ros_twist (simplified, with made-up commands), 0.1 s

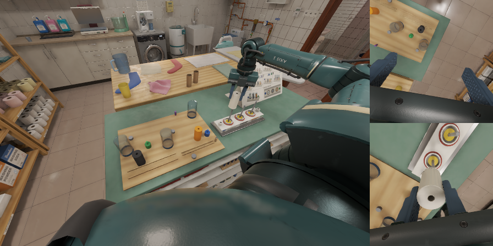R 381 -539 216, 0 1 -100, -81 -58 0, 37. L 416 28 569, 0 0 -100, 0 100 0, 110. Base. Head -34 46. Camera 96 -46 562, 57 -39 -72, -57 -82 0

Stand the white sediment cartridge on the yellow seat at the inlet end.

right_twist: {linear: {x: -0.003, y: -0.011, z: 0.001}, angular: {x: -0.03, y: 0.01, z: -0.02}}
right_gripper: {position: 0.032}
left_twist: {linear: {x: 0.000, y: 0.000, z: 0.000}, angular: {x: 0.00, y: 0.00, z: 0.00}}
left_gripper: {position: 0.110}
cmd_vel: {linear: {x: 0.000, y: 0.000}, angular: {z: 0.00}}
head: {pan: 0.00, tilt: 0.00}
